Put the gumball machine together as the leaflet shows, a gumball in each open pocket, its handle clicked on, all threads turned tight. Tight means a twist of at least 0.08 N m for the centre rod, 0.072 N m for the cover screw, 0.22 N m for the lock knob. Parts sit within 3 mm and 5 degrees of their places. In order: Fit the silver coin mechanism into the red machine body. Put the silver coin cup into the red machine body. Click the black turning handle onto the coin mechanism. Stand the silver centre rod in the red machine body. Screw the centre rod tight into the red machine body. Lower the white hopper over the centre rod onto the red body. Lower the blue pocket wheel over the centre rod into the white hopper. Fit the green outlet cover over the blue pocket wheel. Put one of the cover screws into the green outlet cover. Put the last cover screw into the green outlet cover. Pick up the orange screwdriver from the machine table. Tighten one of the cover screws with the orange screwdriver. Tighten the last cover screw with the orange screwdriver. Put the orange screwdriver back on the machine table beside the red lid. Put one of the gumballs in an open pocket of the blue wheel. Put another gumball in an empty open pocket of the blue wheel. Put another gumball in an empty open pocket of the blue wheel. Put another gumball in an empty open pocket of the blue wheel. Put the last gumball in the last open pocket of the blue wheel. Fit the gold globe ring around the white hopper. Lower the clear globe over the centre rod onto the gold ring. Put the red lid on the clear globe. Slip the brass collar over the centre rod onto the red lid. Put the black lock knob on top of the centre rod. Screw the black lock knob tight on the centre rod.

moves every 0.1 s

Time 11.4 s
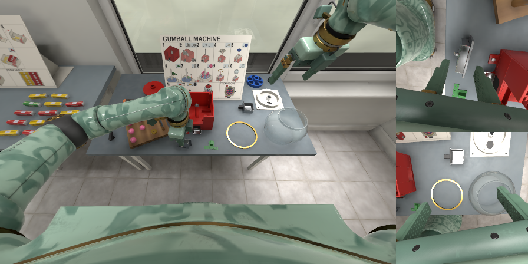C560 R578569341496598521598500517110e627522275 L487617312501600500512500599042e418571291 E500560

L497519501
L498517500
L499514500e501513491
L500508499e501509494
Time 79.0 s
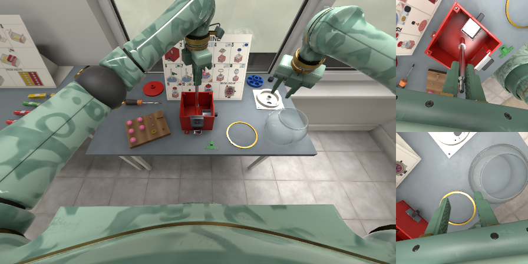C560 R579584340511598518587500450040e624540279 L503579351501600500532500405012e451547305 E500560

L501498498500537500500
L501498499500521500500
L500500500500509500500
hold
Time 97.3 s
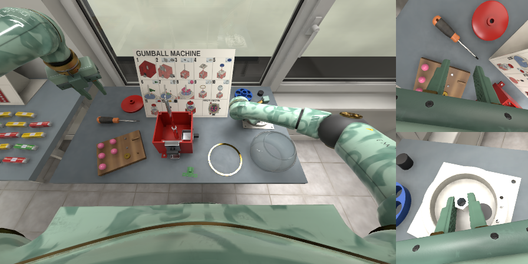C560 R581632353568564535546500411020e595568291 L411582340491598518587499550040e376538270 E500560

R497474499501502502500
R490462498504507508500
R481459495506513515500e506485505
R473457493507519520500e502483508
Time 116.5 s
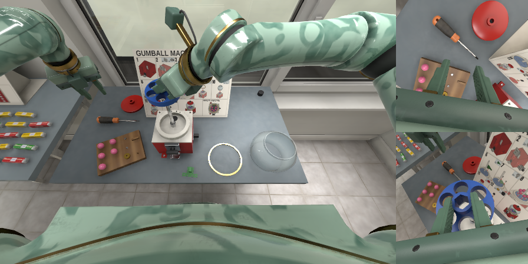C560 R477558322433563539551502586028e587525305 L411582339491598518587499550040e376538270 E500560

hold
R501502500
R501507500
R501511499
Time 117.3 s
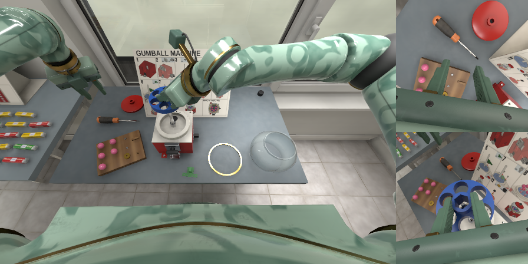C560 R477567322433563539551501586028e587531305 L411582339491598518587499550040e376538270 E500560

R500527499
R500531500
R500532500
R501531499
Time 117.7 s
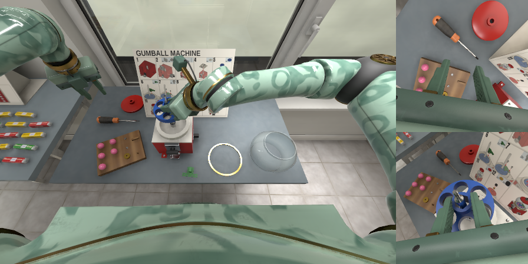C560 R477580322433563538551501586028e587540304 L411582339491598518587499550040e376538270 E500560

R500532499
R501531500
R500527500
R501519500
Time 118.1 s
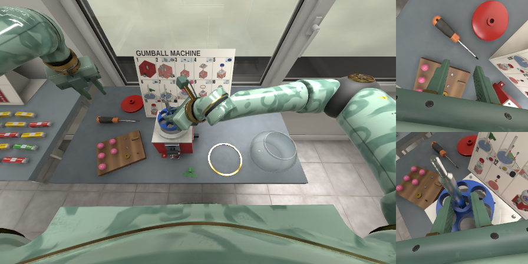C560 R477592322433563539551501586028e587549302 L411582339491598518587499550040e376538270 E500560

R500509499
hold
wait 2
R501500499500501500500
R501502499
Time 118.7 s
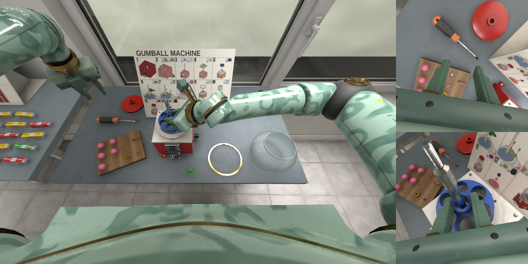C560 R477594322433563539551501586028e586551302 L411582339491598518587499550040e376538270 E500560

R501504499
R501505499500501499500
R501506499
R500506499
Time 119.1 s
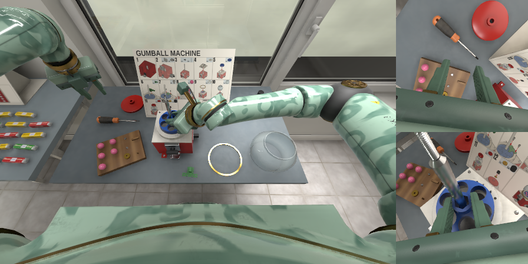C560 R478596322434564540552501585028e586553301 L411582339491598518587499550040e376538270 E500560

R500505499
R500505499
R500505500
R500505500
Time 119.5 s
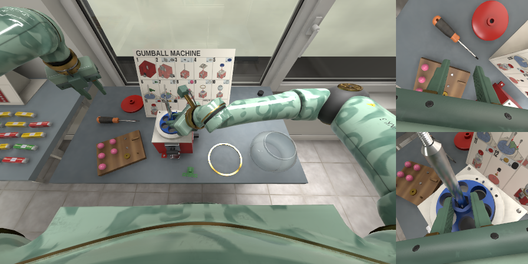C560 R478599322434564540552501585028e586555301 L411582339491598518587499550040e376538270 E500560

R500505499
R501506499
hold
R500499499
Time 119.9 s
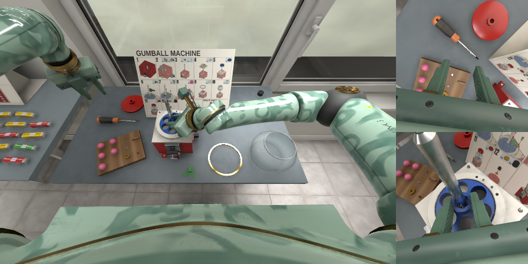C560 R478601322434564540552501585028e586556301 L411582340491598518587499550040e376538270 E500560

R500499500
hold
hold
hold
hold
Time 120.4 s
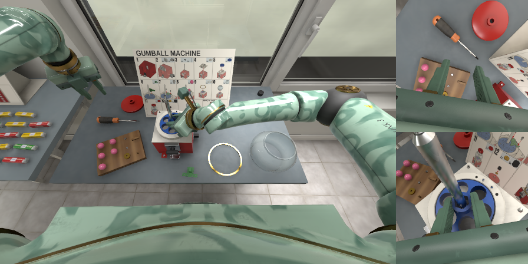C560 R478600322434564540552501585028e586555301 L411582339491598518587499550040e376538270 E500560

R500500499500500500514
hold
hold
hold
R501498499 L501500499500500500492
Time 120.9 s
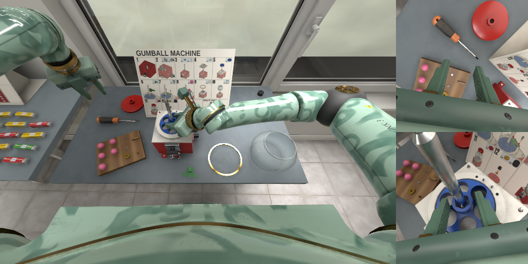C560 R478601322434564539552501585042e586556301 L411582339491598518587499550040e376538270 E500560

R507491496 L509501493499503500500
R516484492 L520503485499506500500
R531479493497506499500 L532506476498509500500
R543479497494513498500 L540508470497512499500
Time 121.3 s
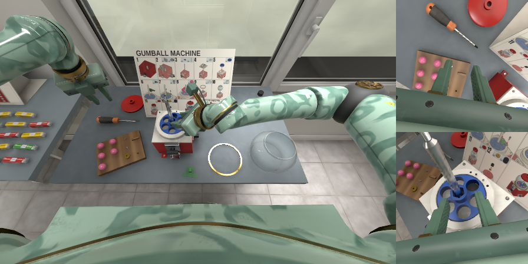C560 R487594320437565541557503582042e592552300 L420584333492598517591500541032e376538270 E500560

R551483505491520497500 L543508467497513499500
R556488511488525497500 L544509466497514499500
R559491515486529496500 L545509466496514499500
R559492516486530496500 L545509467496514499500
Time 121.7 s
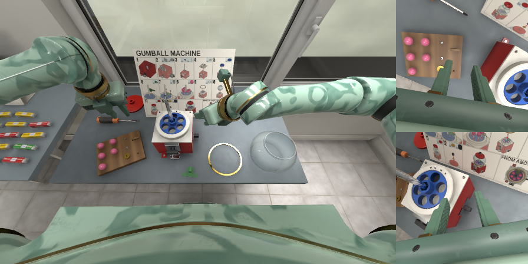C560 R510589324456575549582512556042e605544295 L438588319496599514597501523032e379540273 E500560

R559493516486530495500 L544510467496513499500
R558494516485530495500 L544510467496512499500
R559493516485531495500 L545511467497512499500
R559493516485531496500 L544513468497511499500
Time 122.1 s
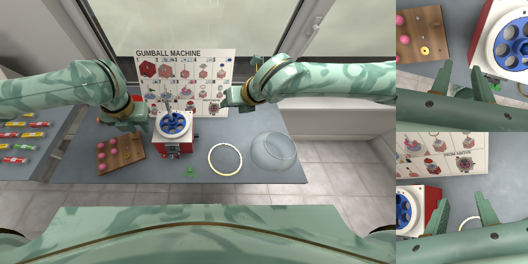C560 R531587330478586547597514519042e614535290 L455592307498599510600501507032e386543282 E500560

R559493515485530496500 L543515469497510499500
R559494514485530495500 L543517470498508499500
R558493514485530495500 L542521471498506499500
R555493513486530495500 L540525473499505499500
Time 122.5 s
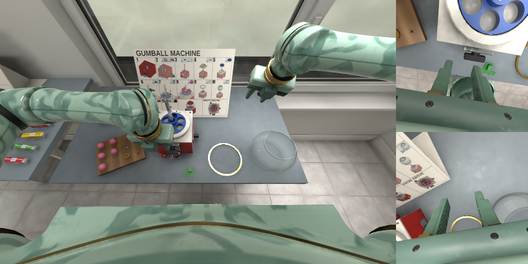C560 R555584336500595532597508475042e619527285 L472600295499600507600501495032e400549292 E500560

R545494510489525496500 L538530475499503499500
R534495507491518497500 L537534478499502499500
R519497504495510498500 L535537482499502499500
L532538487500503499500e532537495
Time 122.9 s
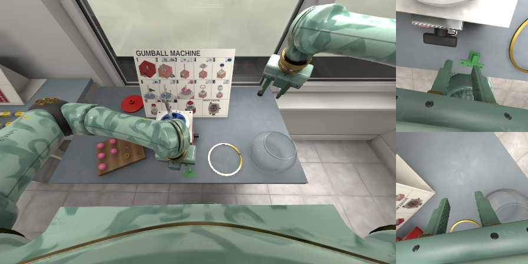C560 R569582339511598518586500450042e620524284 L489616285500600505600501491032e417561296 E500560

L525532491e524532492
L517523494500501499500
R500499499500500500500 L510513497500501499500
hold
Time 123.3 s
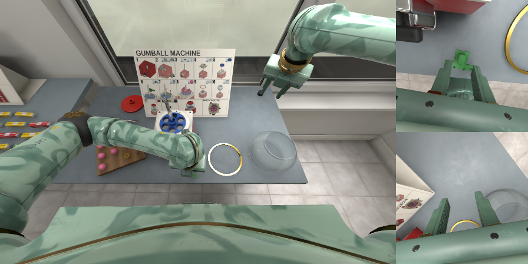C560 R569582339511598518586499449042e620524284 L496624283500600505599500489032e424570294 E500560

hold
hold
L498509500500499500500
L498518501500498500500
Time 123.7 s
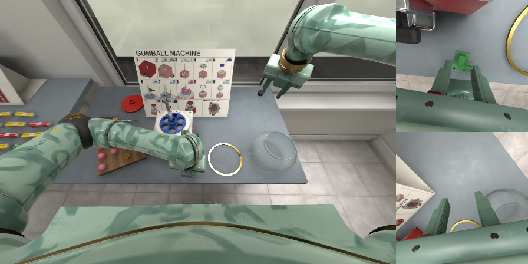C560 R569582339511598518586500449042e620524284 L495627283500600505599500489032e424571293 E500560

L498521501
L499518500
L499510499
hold
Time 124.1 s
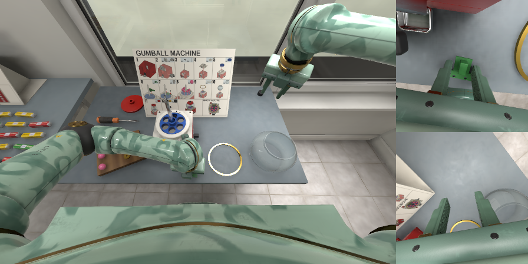C560 R569582339511598518586499449042e620524284 L495633283500600505600500490032e423576290 E500560

L500500500
hold
L500500500500500500468
L500499499
hold
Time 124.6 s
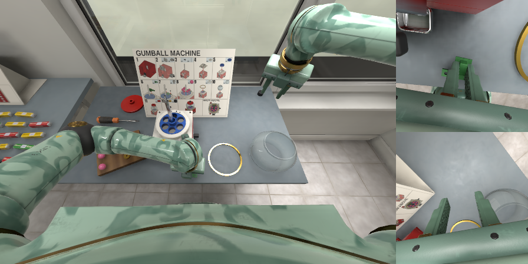C560 R569582339511598518586499449042e620524284 L495633284501600505600500490011e423576290 E500560

hold
hold
hold
L500488500
L500474501500498500500
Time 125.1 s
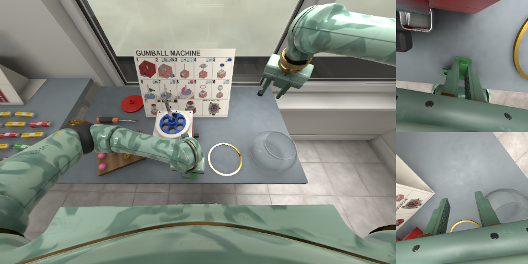C560 R569582339511598518586499450042e620524284 L495630283501600506600500490011e423575291 E500560

L501461505500488500500
L503454510499477501500
L503453515499468502500
L503455518499462502500e510455521
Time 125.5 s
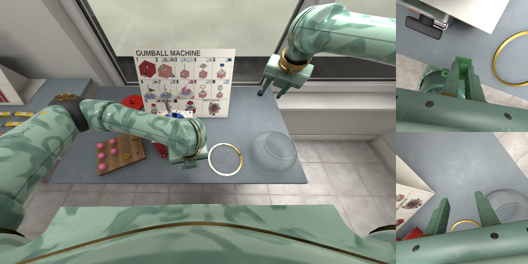C560 R569582339511598518586499449042e620524284 L496611288498600505597501525011e426560299 E500560

L502460521499460501500
L501465523499460501500
L499471525499460501500
L498475526499460501500
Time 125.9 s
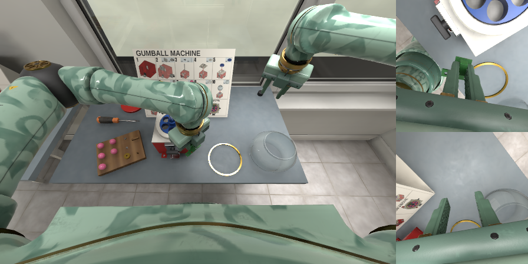C560 R569582339511598518586499449042e620524284 L496598298495600501568502574011e427544305 E500560

L496480527499460501500e497474503
L495484527499460501500e496479501
L494489528499460501500e496483500
L493492528499460501500e495485499
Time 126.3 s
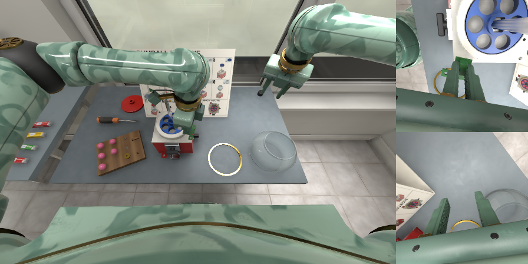C560 R569582339511598518586500449042e620524284 L494592309494600496516505599011e426534305 E500560

L492496527500460501500
L491498525500461501500
L490500523500461501500
L489501521499461501500
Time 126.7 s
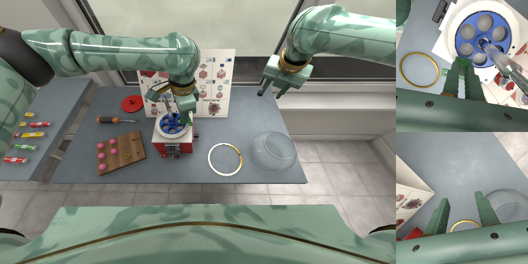C560 R569582339511598518586499449042e620524284 L491591318496600492466506594011e423529305 E500560

L488502519499461501500
L487502516500461501500
L486502514500461501500
L486503512499460501500
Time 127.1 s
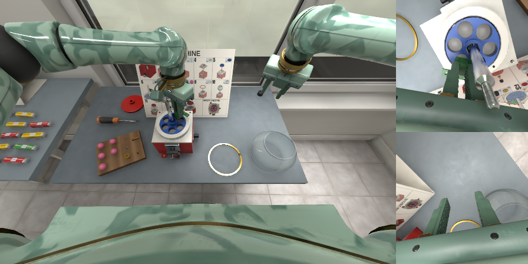C560 R569582339511598518586500450042e620524284 L485593326501599490417506555011e420526304 E500560

L486504509499461501500
L485504508500462501500
L487503506500468501500
L490502504500475501500
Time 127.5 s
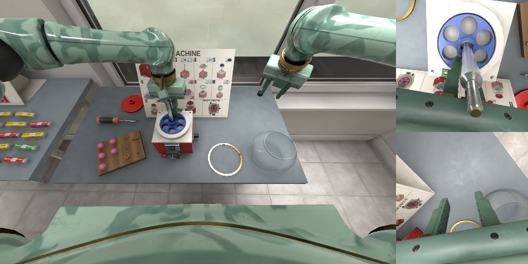C560 R569582339511598518586499450042e620524284 L480594330505599490400506508011e415524302 E500560

L495501502500486501500
hold
hold
hold
L501501499
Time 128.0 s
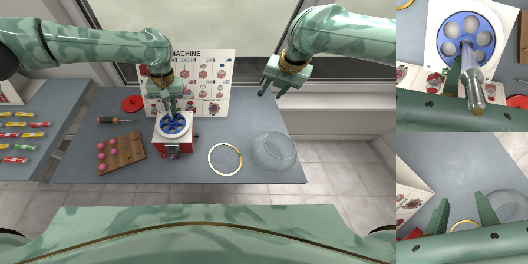C560 R569582339511598518586499449042e620524284 L479594330505599490400505500011e414523302 E500560

L501503499502500499500
L501505500503500499500
L500505500503500499500
L500505500502500499500
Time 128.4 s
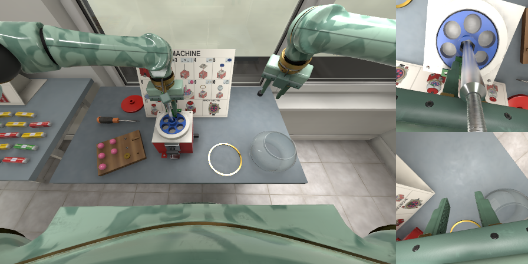C560 R569582339511598518586499450042e620524284 L479597330506600494400506500011e414525302 E500560

L500505499
L500505499
L500506499
L501506499
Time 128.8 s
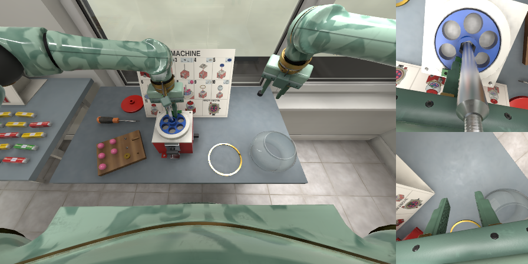C560 R569582339511598518586499450042e620524284 L479599330506600494400506500011e413526302 E500560

L501505499
L500499499
hold
hold
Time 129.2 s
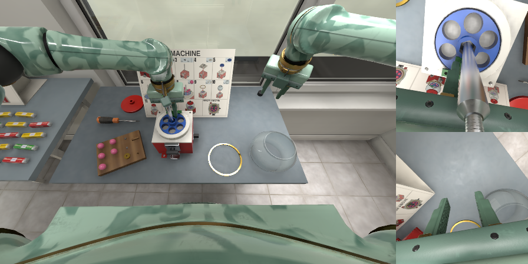C560 R569582339511598518586499450042e620524284 L479599330506600494400506500011e413526301 E500560

hold
hold
hold
L500498500501500500500
L500497500
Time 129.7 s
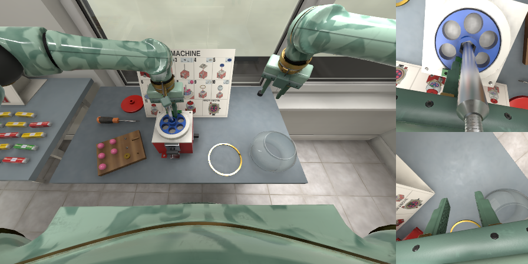C560 R569582339511598518586499450042e620524284 L479598330506600495400506500011e413526302 E500560

hold
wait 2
L500501500
L501503500
L501505500
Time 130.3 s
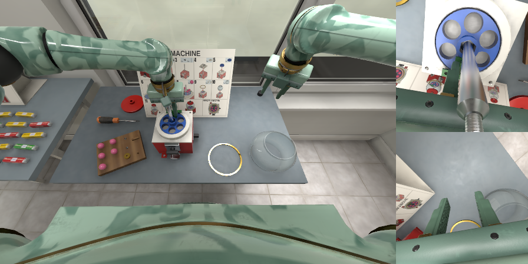C560 R569582339511598518586499449042e620524284 L479599331506600495400506500011e413526302 E500560

L500505499
L500499500
hold
hold
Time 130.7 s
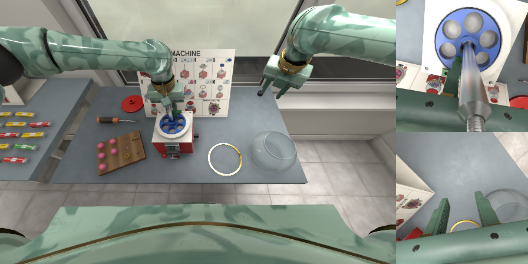C560 R569582339511598518586499449042e620524284 L479599331506600495400506500011e413526301 E500560

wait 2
L500500499
hold
L500499499
L500499499
L500500499
L500502499
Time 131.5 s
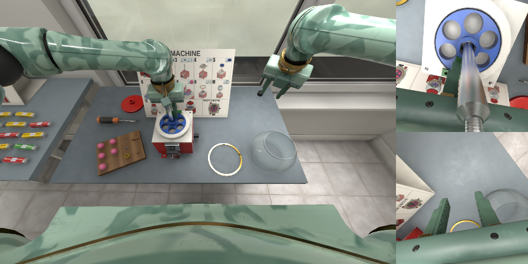C560 R569582339511598518586499449042e620524284 L479599330506600495400506500011e413526302 E500560

L500504499
L500505499
L500499499
hold
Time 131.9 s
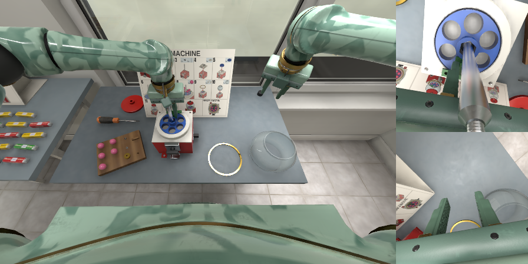C560 R569582339511598518586499449042e620524284 L479599330506600495400506500011e414526302 E500560

L500499500
hold
hold
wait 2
L499499499
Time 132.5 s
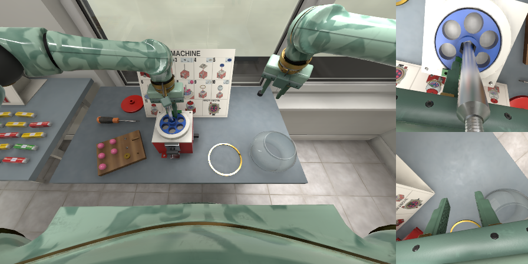C560 R569582339511598518586499450042e620524284 L479599330506600495400506500011e413526302 E500560

L499500499
L499501500
L500503500
L500505500
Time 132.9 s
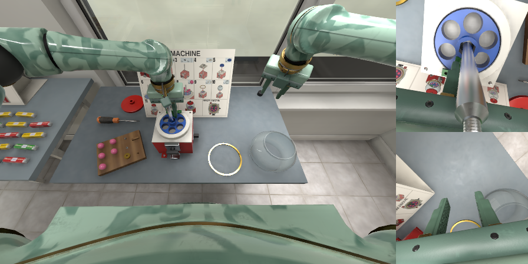C560 R569582339511598518586500449042e620524284 L479599331506600495400506500011e413526302 E500560

L500500500
hold
hold
hold
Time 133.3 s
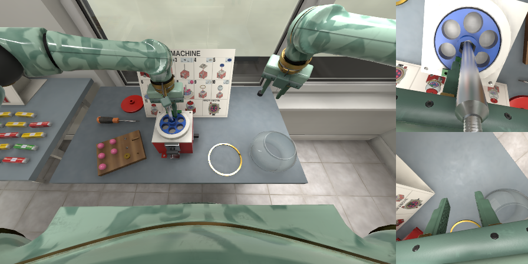C560 R569582339511598518586499449042e620524284 L479599331506600495400506500011e413526302 E500560

hold
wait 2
L500500499500500503500
L500500499500500506500
L500501500
